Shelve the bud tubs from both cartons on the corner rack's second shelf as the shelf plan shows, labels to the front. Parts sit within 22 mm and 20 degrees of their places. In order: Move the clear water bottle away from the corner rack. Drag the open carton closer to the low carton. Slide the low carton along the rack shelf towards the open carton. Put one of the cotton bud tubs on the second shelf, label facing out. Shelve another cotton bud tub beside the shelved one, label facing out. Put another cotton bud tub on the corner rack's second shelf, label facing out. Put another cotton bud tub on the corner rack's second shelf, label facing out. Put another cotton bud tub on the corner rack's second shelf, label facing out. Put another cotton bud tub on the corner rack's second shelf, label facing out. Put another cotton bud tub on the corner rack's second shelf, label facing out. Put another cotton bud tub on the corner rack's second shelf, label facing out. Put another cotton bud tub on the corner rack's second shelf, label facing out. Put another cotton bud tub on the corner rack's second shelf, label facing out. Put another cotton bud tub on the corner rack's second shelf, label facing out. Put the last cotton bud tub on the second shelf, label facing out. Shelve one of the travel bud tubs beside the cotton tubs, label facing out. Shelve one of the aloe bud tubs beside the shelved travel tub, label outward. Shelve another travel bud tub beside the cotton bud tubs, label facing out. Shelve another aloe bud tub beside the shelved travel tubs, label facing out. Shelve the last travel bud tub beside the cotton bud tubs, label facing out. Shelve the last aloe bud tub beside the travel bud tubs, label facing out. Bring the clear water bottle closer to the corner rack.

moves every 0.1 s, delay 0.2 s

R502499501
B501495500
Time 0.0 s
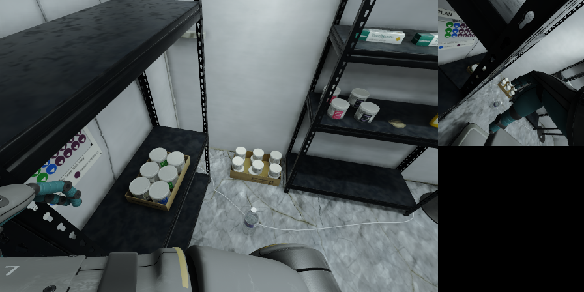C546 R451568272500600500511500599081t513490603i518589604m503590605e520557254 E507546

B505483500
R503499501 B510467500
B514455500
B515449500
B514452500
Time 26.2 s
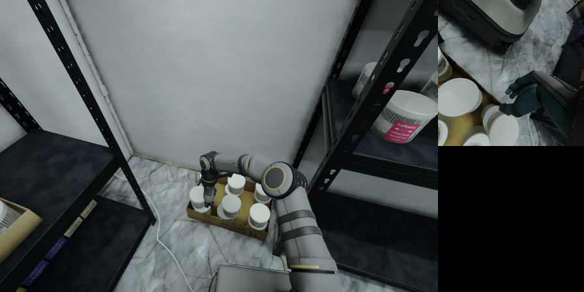C546 R490699363512592537471539412022t513522605i518557606m504557605e536607321 E507546

hold
hold
hold
R500501500
R500508500e500508500
R500517500e500517500
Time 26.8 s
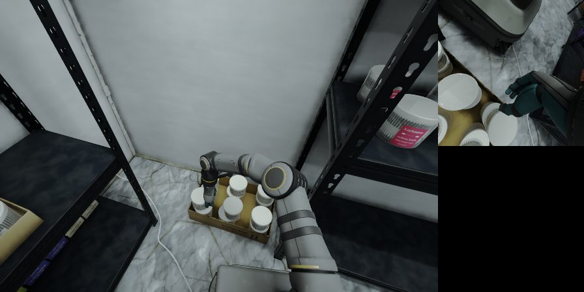C546 R490699363513592537471539413022t513522605i518557606m504557605e537607320 E507546

R500526500e500525500
R500528500e499527500
R500527500e500527500
R501521500e501523500
hold
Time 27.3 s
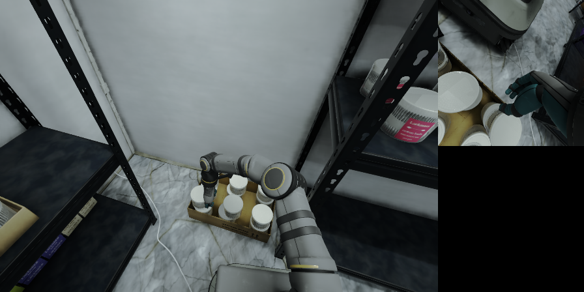C546 R494698362513592537471539413022t513522605i518557606m504557605e541606320 E507546

hold
hold
R500500500
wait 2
R499514496
R498528493
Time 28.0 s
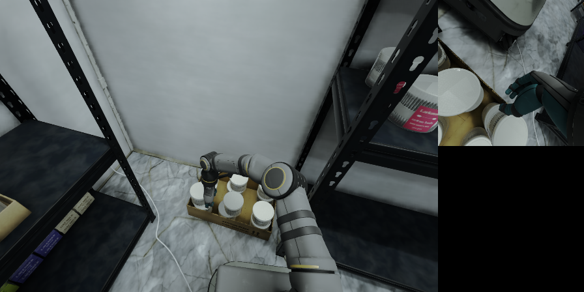C547 R494700359513592537470539413022t513522605i518557606m504557605e540608317 E507546

R497541490
R497546489
R498547491
R498545494
R499539497
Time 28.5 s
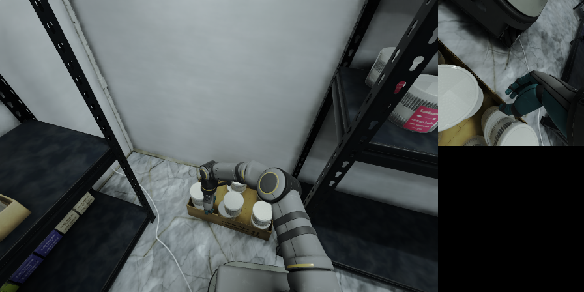C547 R493712356513592536470539413022t513522605i518557606m504557605e538614317 E507546

R500533499
R500527500
R500523500t500503500i500496500m500497500
R500516501t500505500i500493500m500495500
R501508502t500505500m500494500
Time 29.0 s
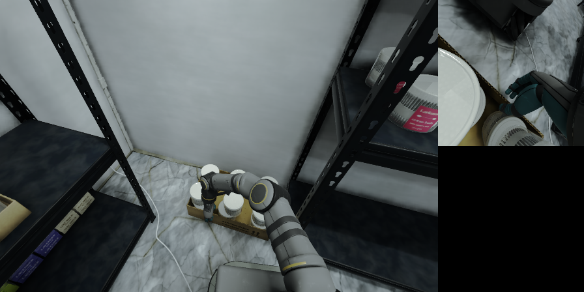C547 R493727355513592536470539413022t513522605i518557606m504557605e534625316 E507546

R501503502t500505500i500493500m500494500
R501500502t500505500i500493500m500494500
R501499502t500505500m500494500
R501499502t500505500i500498499m500499500
Rt500505500m500500499
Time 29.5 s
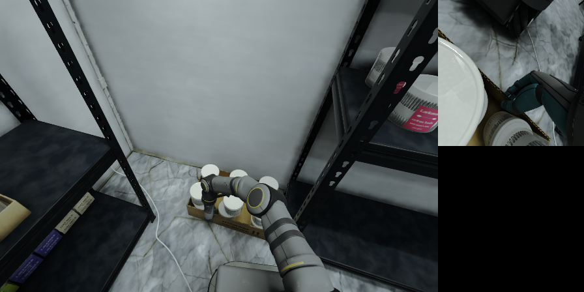C547 R493730356513592536470539413008t513529605i518549606m504549606e533629315 E507546

Ri500496499m500497499
Rt500507497i499489497m500494498
Rt501514493i498483494m500491496
Rt502519490i498481492m500490495
Rt502519491m500491496
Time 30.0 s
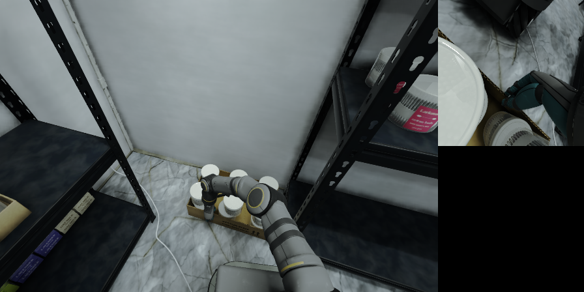C547 R493730356513592536470538413002t513533605i518548607m504548606e532629315 E507546

B498500500
Ri498484493 B494500502
Rm501493497 B487501503
B479501505
R499498499501499500500 B471501507
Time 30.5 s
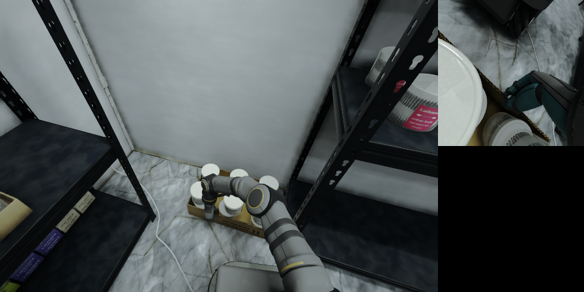C547 R493730356513592536470538413000t514532604i522544606m503545605e532630315 E507546

B464501509
B458502510
B452502511
B446502513
B440502514
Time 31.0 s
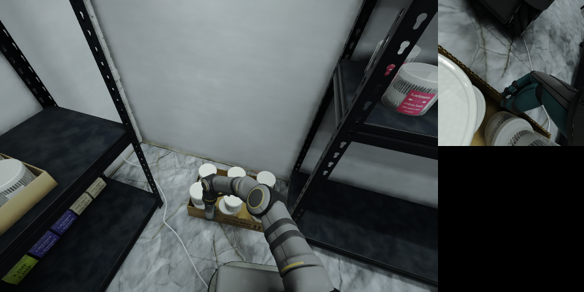C545 R497730358512592537471539412001t514530605i523542605m504545605e537630319 E507546

R499498498 B436502515
Rt503523491i494490495 B432502516
B429502517
B426502518
B425502518
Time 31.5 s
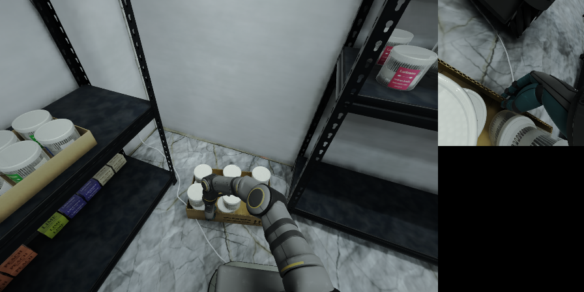C546 R492730355512592537470539413001t513530605i521541605m503546605e532630317 E507546

Rt504524490i497492496 B423502518
B423502518
B423502518
Rt506524490i500493497 B424502518
B426502518
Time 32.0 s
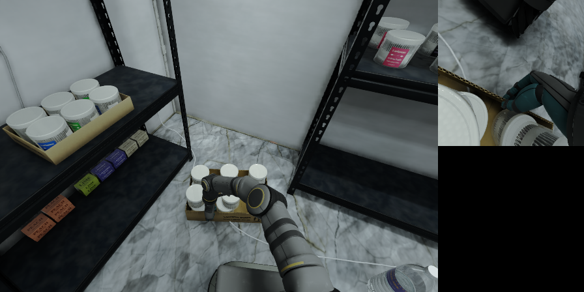C546 R492725356512592537472539412002t511530605i516541604m503547606e533625319 E507546

B429502517
B432502516
B435502515
B440502515
B445502513
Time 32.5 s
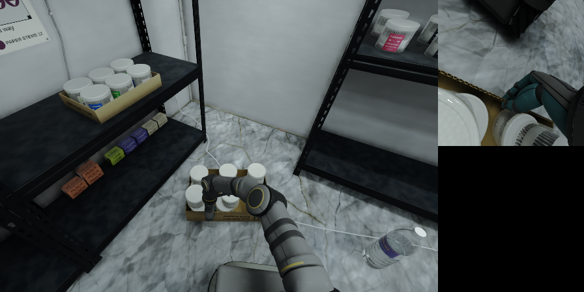C546 R493725360512592537471539412002t511530605i517541604m504547606e533625322 E507546

B451502512
B457501510
B464501509
Ri500494498 B471501507
B478501505
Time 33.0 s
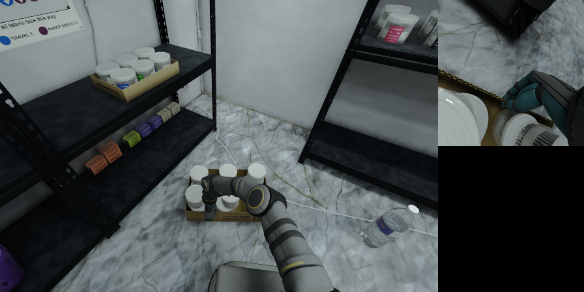C545 R494725356511592537473539412002t511530605i517541604m504547606e534625317 E507546

B485501503
Rt507525489m500492496 B492500502
B497501505
B499503515
B499506530
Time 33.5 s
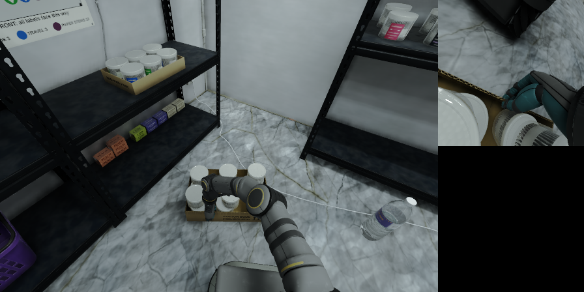C545 R490725361512592537471539413002t511530605i517541605m503548606e529625320 E507546

B498509545
B497511557
Ri499491496 B496513566
Rm501495498 B495514573
Rm501497499 B494515578
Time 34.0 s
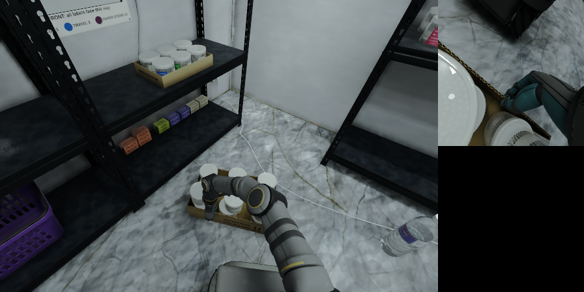C546 R492728356512592537472539412000t515531605i518543606m503544604e535628316 E507546

Rt502524489m500499500 B494515579
B495514577
B496513571
Rt500523490i499488495m500497498 B496512564
B497510553
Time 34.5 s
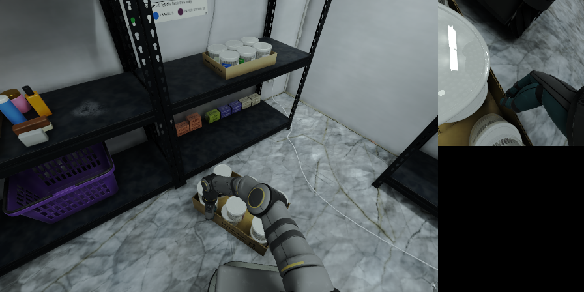C545 R490727359512592537473539412000t517531605i517544606m503542604e533626320 E507546

B497508540
Rt498523490i501489496 B498505526
hold
hold
Rt497522490i500487495
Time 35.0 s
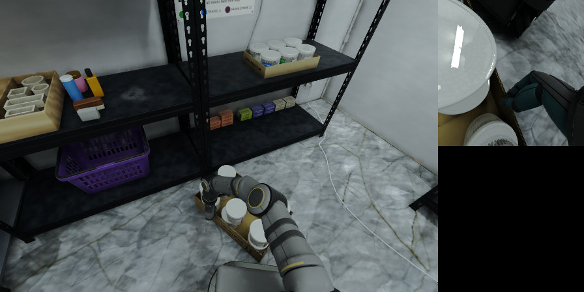C546 R491729356512592537472539412000t517532604i516545606m503541603e531629315 E507546

hold
hold
R494499499500500500500t496522490
R488499497
R482499496
R480499495t495522490
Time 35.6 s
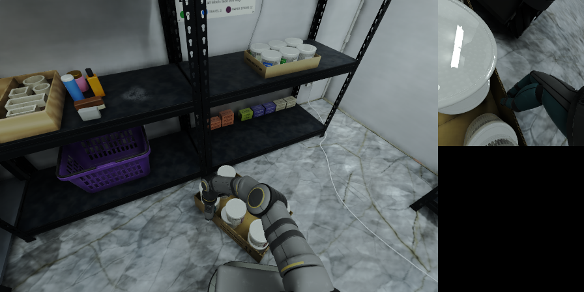C546 R491729356512592537471538412000t516532605i515545606m503541603e531629315 E507546

R484499496
Rt496517493i501489496
Rt498506498i501497499m500499500
Rt501500500i500501500m500501500
Rt500499500i499502500m500502500
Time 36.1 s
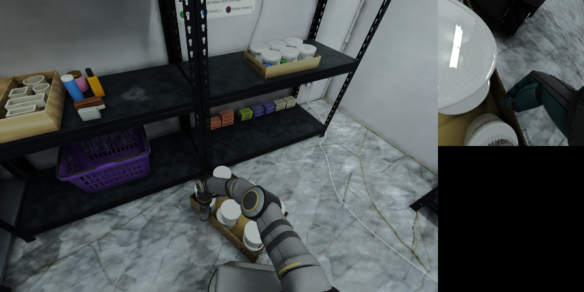C546 R486729355512592536471538412000t516532605i516545606m503541603e527630314 E507546

R498499500t499499499i499502500m500503500
Rt498499499i499503500m500503500
Rt498496499i499507500m500507501
Rt496494500i501508500m500509502
Rt495494499i502506499m500508502
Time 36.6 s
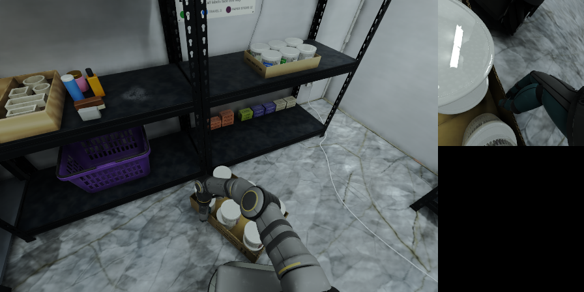C546 R485729355512592537471539412006t518528605i515548606m503544603e527630314 E507546

Rt496497500m500506502
Ri502502500m500504501
R500500498i501502500m500504500
R499498497m500503500
R499488497
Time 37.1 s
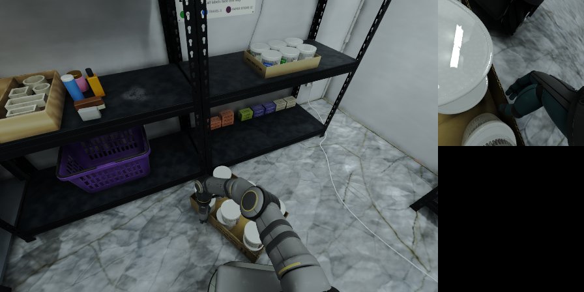C546 R485729355512592537471539412020t513522604i517555605m503554605e527630314 E507546

R499477498
R500464499
R500455499
R501445500
R504436500499501500500t500498500i501502500m500502500
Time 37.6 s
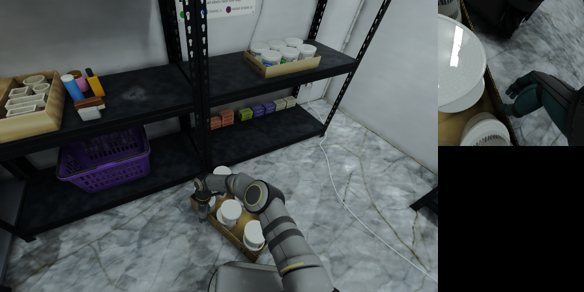C546 R485722354512592537471539412022t512522605i517556605m503557605e529624315 E507546

R516432501497504501500
R530432501495507502500i500502500m500502500
R546435501492510503500t500497500i500503500m500503500
R557438501490512504500
R563440501489514505500t500495500i500505500m500505500e556467485
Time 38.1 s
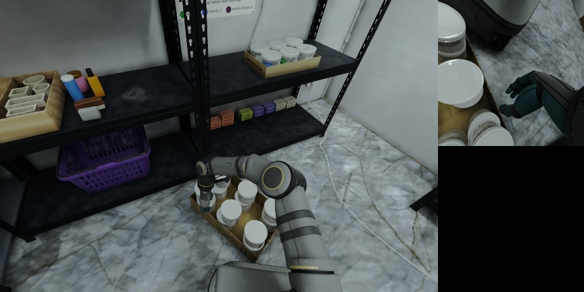C546 R490697354512593534467536413026t512520605i518559605m503559605e537606316 E507546

R566441502489515505500t500498500i500502500m500502500e554472481
R567441502489515506500t501495500i500505500m500505500
R567441502489515506500t501498500i500502500m500502500
R567441501489515507500t500494500i500505500m500505500
R567441501490515507500t500498500i500502500m500502500
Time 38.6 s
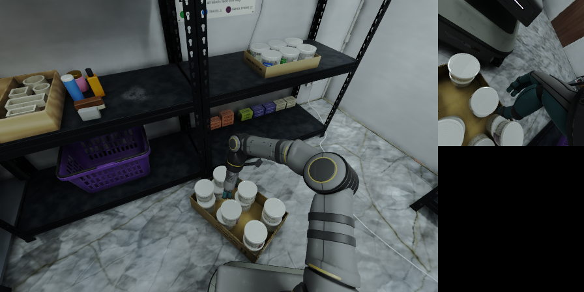C546 R514674354511598519449521417037t513515605i518564605m503564605e558592310 E507546

R565442502490515507500t500494500i500506500m500505500
R562445502491514507500t500498500i500502500m500502500
R553454502493511506500t500495500i500504500m500504500
R541465501495509505500
R525479500
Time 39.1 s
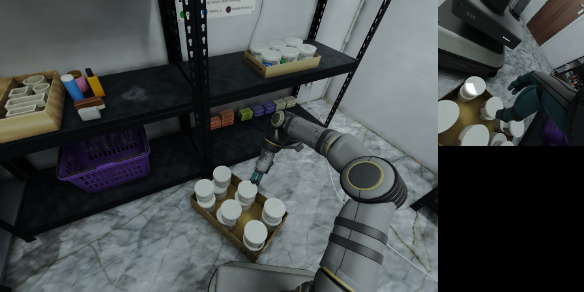C545 R542648359504600504432506427047t513510605i518569605m503569605e574581305 E507546

R513489500498503502500
hold
hold
hold
hold
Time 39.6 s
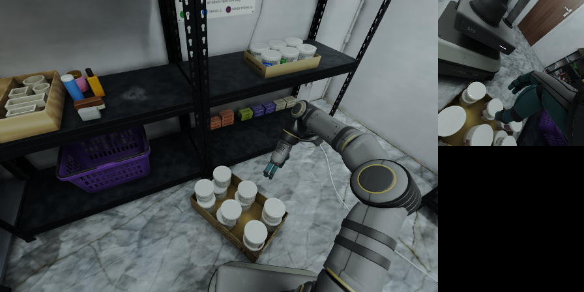C545 R550640359500600500427500431052t512507605i518571605m503571605e577580303 E507546

hold
hold
R499501500
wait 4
Rt500498500i500503500m500501500
Rt500490500i500513498m500507499
Rt500477496i500526492m500519496
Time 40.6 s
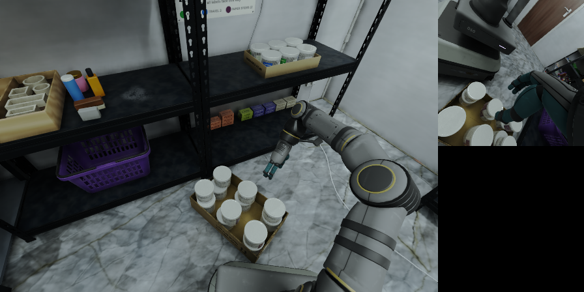C545 R550641359500600500427500431052t512507605i518572605m503571605e577580303 E507546

Rt499469489i500529489m500528492
Rt500473486i500526487m500531487
hold
hold
Rt501497496i500502498
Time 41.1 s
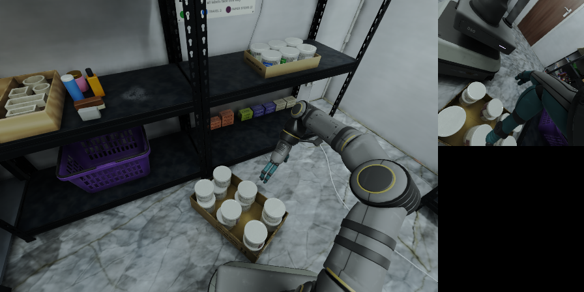C545 R550641359500600500427500431081t512473594i518606593m503604596e577580303 E507546

hold
B500499502
B501495506
B502490513
B503484521
B504479528
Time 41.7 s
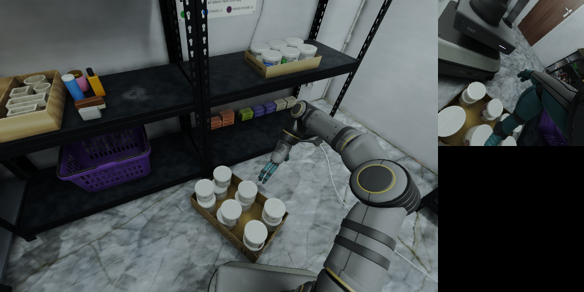C545 R550641359500600500427500431081t513469589i518610590m503610591e578580303 E507546

B505473534
B506468541
B508463548
B509459554
B510455560
